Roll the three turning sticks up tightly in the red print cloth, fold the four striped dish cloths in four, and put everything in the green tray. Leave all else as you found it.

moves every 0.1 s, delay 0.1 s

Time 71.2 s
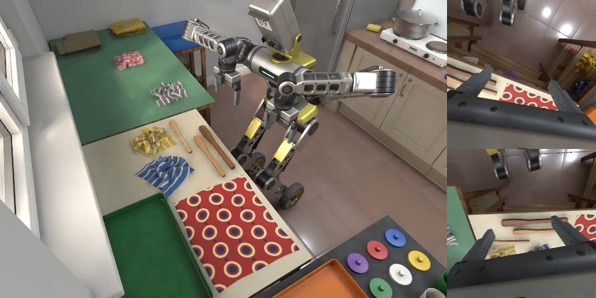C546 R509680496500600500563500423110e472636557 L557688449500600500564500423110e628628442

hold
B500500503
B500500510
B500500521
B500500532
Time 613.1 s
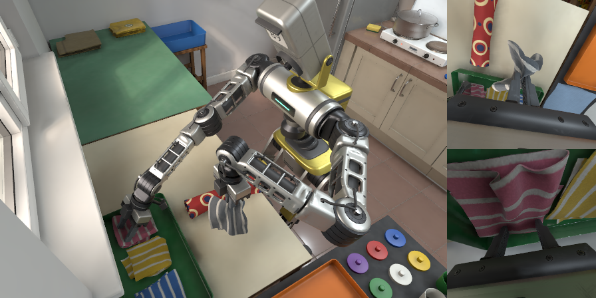C546 R419727366451579463558498419052e490665441 L509679364500600501551500414007e569642328

R502491502e479498522
R504486504500500500497e476497525
R506483506501499500500
R508479506501497499494
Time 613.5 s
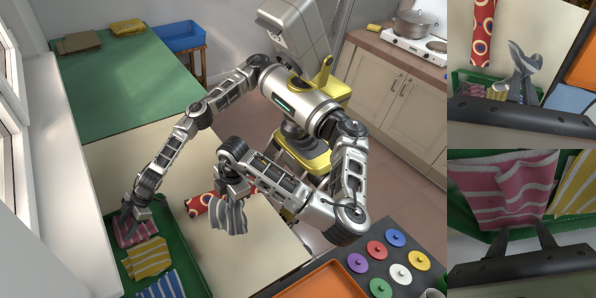C546 R421722368451579463559499419049e481664451 L509679364500600501551500414007e569642328

R510473508501495498500
R512468511502493498496
R510471510502492498500
R508478507502493498500
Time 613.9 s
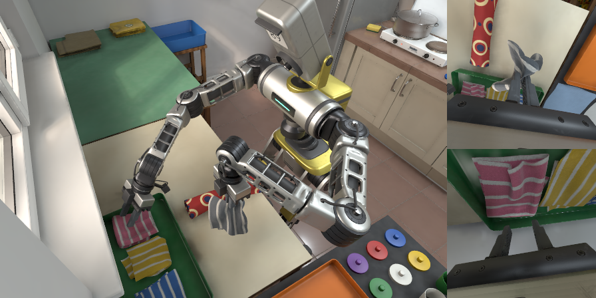C546 R425710372456581461566499424040e473659461 L509678364500600501551500414007e569642328

R505488503
R502496501501498499500
hold
R500500500500500500500
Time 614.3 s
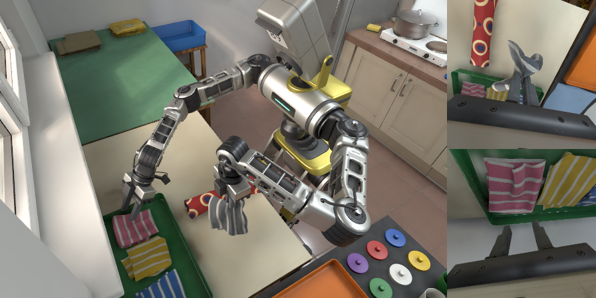C546 R426707373459582460569499427040e472658463 L509678364500600501551500414007e569642328

hold
hold
hold
R500499501501497500497 L499500499498507501500
R502497502501493499500 L499501499496514503500
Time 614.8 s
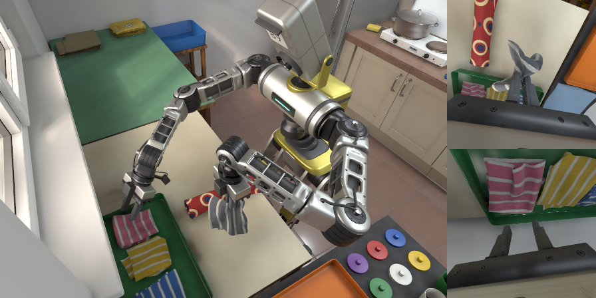C546 R426707373459582460569499427040e472658463 L509678364500600500551500414007e569642328

R504494503501492499500 L498501498495517504500
R505492505502492499500 L497501497495517503500
R507490506502492499500e495492511 L496502495495517503495
R507488508502492499497 L495503494495517503500
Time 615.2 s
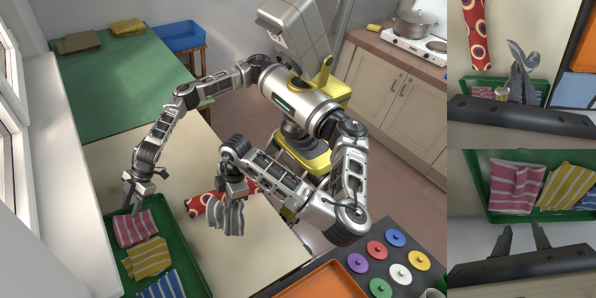C546 R428704375465584458577500436037e470656467 L508679363494600494528496404004e570642328

R509486509502492499500 L494503494495517504500
R510486509502492499500 L494504493495517504500
R511485510502492499500 L494504493495517503500
R512485511502492499497 L493504493495518503500
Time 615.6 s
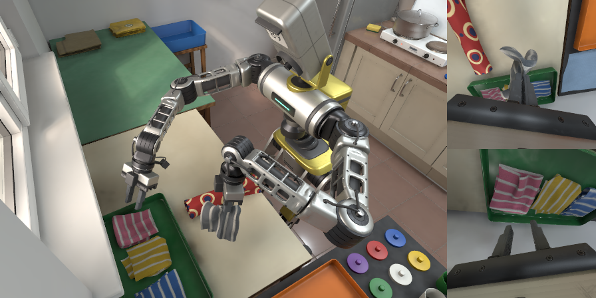C546 R432698378471585456584501445034e468653473 L506681360487598489504489401003e571643327

R512485511502492499500 L493504492495518503500
R511486510502492498500 L493504492495517504500
R511486510502493499500 L494505492495517504500
R511488510501492499500 L494505493495517503500
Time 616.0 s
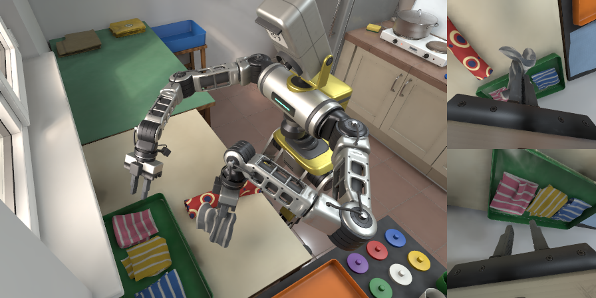C546 R437692383478587456590500456031e466651478 L502682357478597486479481404003e574644326

R511489510502491499500 L494505493493516503500
R511490511502490499500 L493506493492516503500
R513490511502489499500 L493508493491516502500
R513490512502489499500 L493509492491515502500
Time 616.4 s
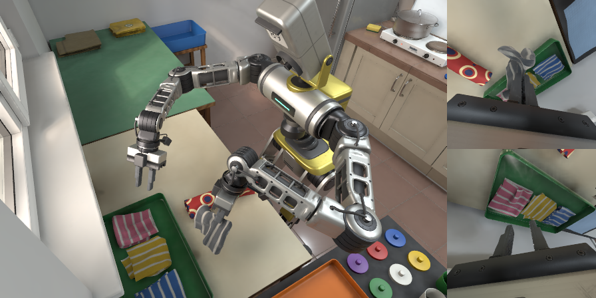C546 R442687388485588455595500468031e465649483 L500685354471594483457471414003e576646326

R513490513502489500500e498493513 L493510491490515503500
R513490513502489500500 L494510491490515503500e508502498
R513492512502489499500 L494511492491515503500e507502499
R511493510502489499500 L494512493491515502500e506502499
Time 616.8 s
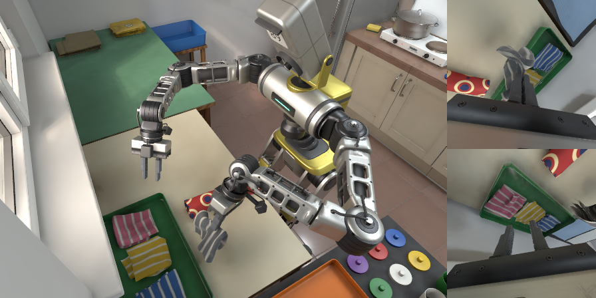C546 R448683393492589456599501485031e464647488 L497689350463590477441458431003e579647325

R510494508502488500500 L495513494491516502500
R508495507502489500500 L496512494491515503500
R506497504501493500500 L497514495493511502500
R504499503 L497516497494507502500
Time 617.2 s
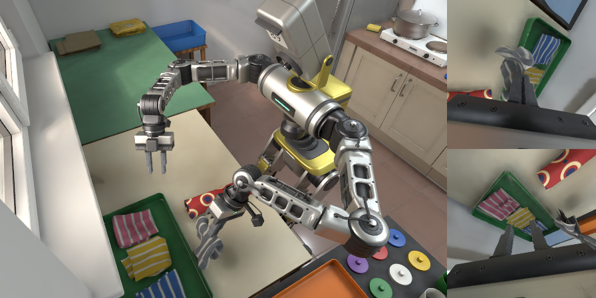C546 R452681396500591458600501501031e464646489 L495695348454585474430448451003e582649324

R503500502 L498515498496505501500
L499511499497504501500
R501500500 L500507499
L500503500499501500500
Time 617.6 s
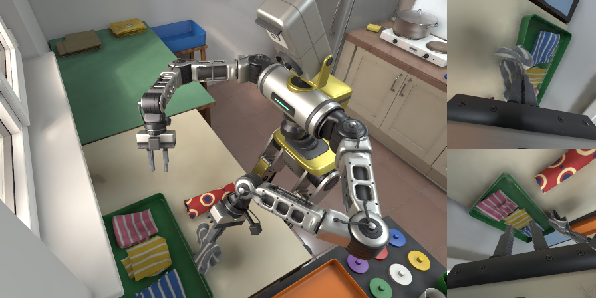C546 R453680397500591458600501502031e464646490 L494700347451583473428444459003e583651324

hold
hold
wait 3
L498504498
L496509496
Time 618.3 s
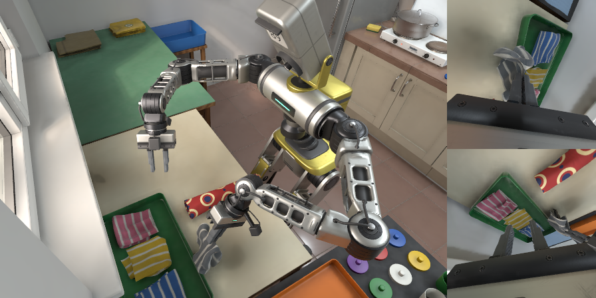C546 R453680397500591458600501501031e464646490 L494701347451583473428444460003e583652324

L494513494
L492514493
L492513492
L492511491
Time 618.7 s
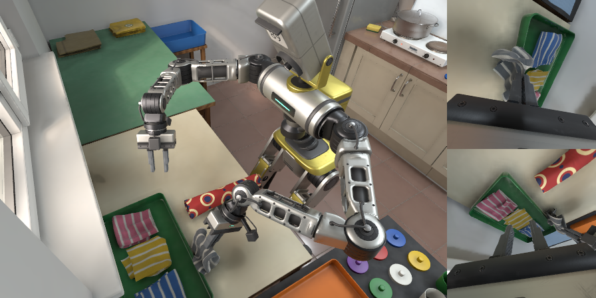C546 R453680397500591458600501501031e464646490 L491706344451583473427444460003e581654325

L492510491
L491510491
L490508490
L490507489
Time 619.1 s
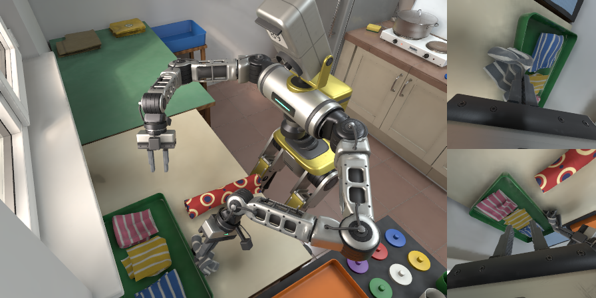C546 R453680397500591458600501501031e464646490 L487710340451583473427444460003e579656326

L490506489
L490505489
L490504488
L489504487
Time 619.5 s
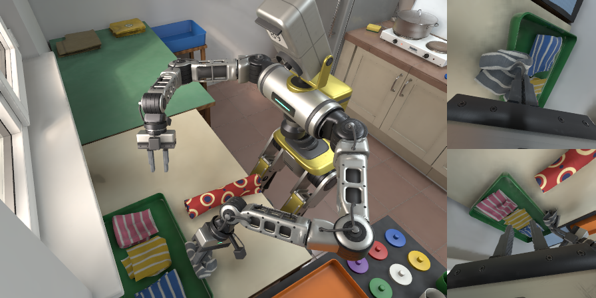C546 R453680397500591458600501501031e464646490 L483713335451583473427444460003e577657326

L487504487
L486503486
L486503485
L487502486e489498503
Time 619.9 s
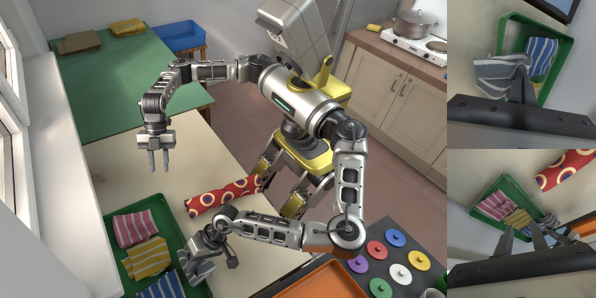C546 R453680397500591458600501501031e464646490 L477714330451583473427444460003e573658328

L489502487
L490501489
L493502492
L495501495
